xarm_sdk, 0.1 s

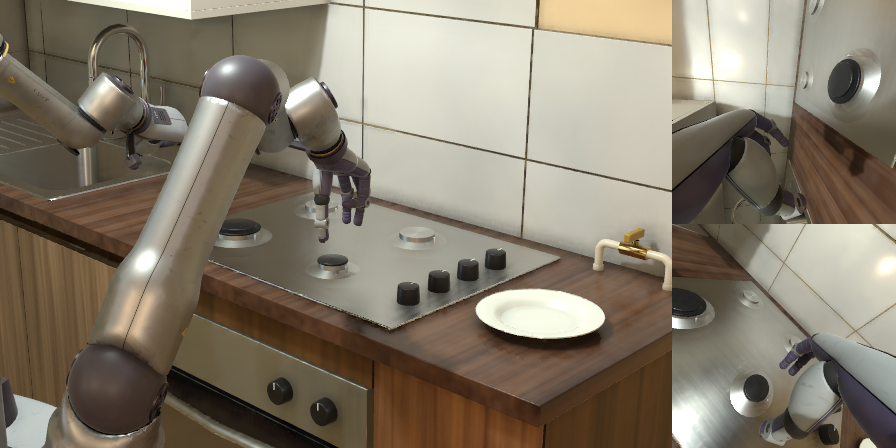R 611 -48 88, 1 0 -100, 98 19 1, 78, tips 17 3 137, 27 98 138, 6 98 138, -11 30 87. L 581 353 138, 33 66 -67, -93 34 -11, 42, tips 16 -7 137, 26 -94 138, 5 -36 98, -11 -31 88. Camera -714 -1162 654, 73 61 -31, 65 -76 0
right.set_servo_cartesian([611.4, -48.5, 88.5, 179.3, 0.1, 100.8])
right.set_gripper_position(627)
right.move_thumb(16.7, 3.3, 137.0)
right.move_index(26.7, 97.7, 137.8)
right.move_middle(5.5, 97.7, 137.7)
right.move_ring(-10.9, 30.4, 87.4)
left.set_servo_cartesian([581.3, 352.8, 137.5, -170.4, 46.9, -103.1])
left.set_gripper_position(336)
left.move_thumb(16.2, -6.9, 136.7)
left.move_index(26.4, -94.3, 138.1)
left.move_middle(5.5, -36.0, 97.9)
left.move_ring(-10.9, -30.6, 88.1)

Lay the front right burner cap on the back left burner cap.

right.set_servo_cartesian([625.9, -24.4, 57.6, 178.7, -0.1, 102.6])
right.set_gripper_position(615)
right.move_thumb(16.8, 4.5, 136.9)
right.move_index(26.8, 98.7, 137.8)
right.move_middle(5.5, 98.9, 137.7)
right.move_ring(-10.9, 30.4, 88.5)
left.set_servo_cartesian([564.4, 388.7, 146.9, -171.1, 46.9, -99.9])
left.set_gripper_position(332)
left.move_thumb(16.2, -6.4, 136.7)
left.move_index(26.9, -94.4, 138.1)
left.move_middle(5.5, -36.0, 97.7)
left.move_ring(-10.9, -30.8, 87.6)
